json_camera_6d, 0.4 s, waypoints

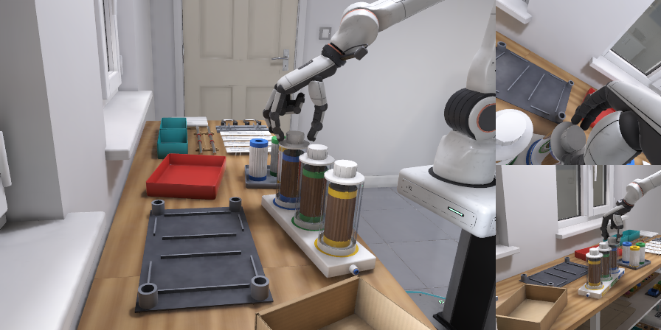R 120 -80 1021, -2 94 33, -100 -3 2, 56, tips 22 27 177, 33 105 178, 9 105 177, -14 57 94, -31 55 84. Base. Camera 484, 3 -94 -33
{"arm": {"position": [0.120, -0.080, 1.021], "rotation": [-0.032, 0.329, -0.944, -0.999, -0.032, 0.022], "gripper": 0.056, "thumb": [0.022, 0.027, 0.177], "index": [0.033, 0.105, 0.178], "middle": [0.009, 0.105, 0.177], "ring": [-0.014, 0.057, 0.094], "little": [-0.031, 0.055, 0.084]}, "base": [0.000, 0.000, 0.000]}

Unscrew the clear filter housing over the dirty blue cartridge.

{"arm": {"position": [0.119, -0.081, 1.021], "rotation": [-0.461, 0.288, -0.839, -0.887, -0.176, 0.427], "gripper": 0.057, "thumb": [0.021, 0.027, 0.177], "index": [0.034, 0.104, 0.178], "middle": [0.009, 0.105, 0.177], "ring": [-0.014, 0.057, 0.093], "little": [-0.030, 0.056, 0.084]}, "base": [0.000, 0.000, 0.000]}
